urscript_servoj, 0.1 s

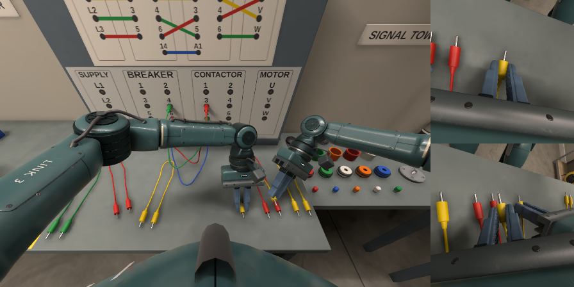R joints 76 50 -96 91 130 -83 -167, 363 -165 57, -56 51 -65, -9 74 67, 12. L joints 79 -1 -102 72 112 -83 -106, 347 -77 15, -49 -4 -87, -8 100 0, 13. Torso joints 361. Base. Head 0 44. Camera 111 0 493, 72 0 -69, 0 -100 0
servoj([1.3250, 0.8703, -1.6833, 1.5874, 2.2745, -1.4419, -2.9116]) # right
rq_move(226) # right
servoj([1.3809, -0.0110, -1.7788, 1.2601, 1.9555, -1.4412, -1.8542]) # left
rq_move(226) # left
set_torso([0.361])
set_base([0.000, 0.000, 0.0000])
set_head([0.0003, 0.7672])

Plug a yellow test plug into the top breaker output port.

servoj([1.3288, 0.8751, -1.6812, 1.5958, 2.2761, -1.4434, -2.9058]) # right
rq_move(255) # right
servoj([1.3813, -0.0100, -1.7789, 1.2658, 1.9552, -1.4402, -1.8491]) # left
rq_move(254) # left
set_base([0.000, 0.000, -0.0002])
